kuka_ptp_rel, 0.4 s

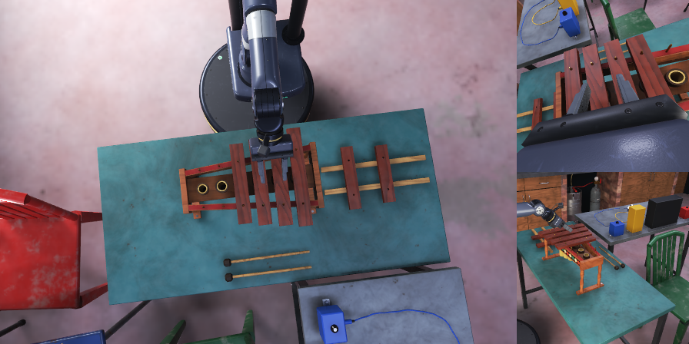R joints 3 -2 93 3 40 -4, 520 -15 266, 76 0 -65, 0 -100 0, 50. Torso joints 286. Base. Camera 614 -73 1306, -11 2 -99, 12 99 0

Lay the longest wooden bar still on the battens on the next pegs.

PTP_REL {A1 -17.79, A2 1.78, A3 -1.92, A4 -20.10, A5 3.26, A6 26.56}
